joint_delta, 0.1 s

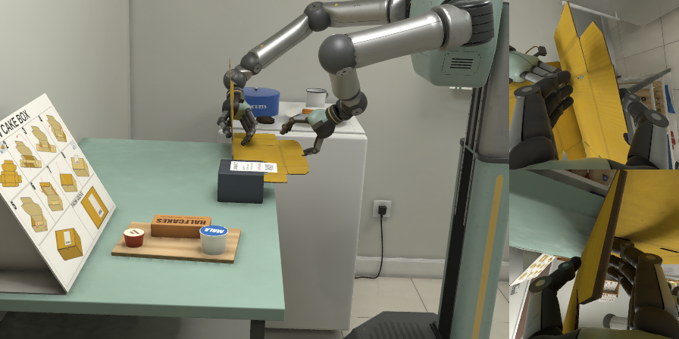R joints 85 28 -128 60 -5 53 -43, 642 -82 40, -7 80 -60, -94 -25 -23, 39, tips 0 -29 145, 23 27 146, 0 28 147, -23 28 147. L joints 78 15 -121 118 -19 -70 125, 463 -81 29, 69 -37 -62, -54 30 -78, 69, tips 0 46 145, 23 -43 147, 0 -41 146, -23 -41 146. Torso joints 802. Base. Camera 637 1938 559, -2 -95 -30, -100 1 4

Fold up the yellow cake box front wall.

R481494499489509484488501t500500500i500515505m500500500r500500500 L463538588524421492489482t500498500i500505500m500505500r500505500 T499 B500500500
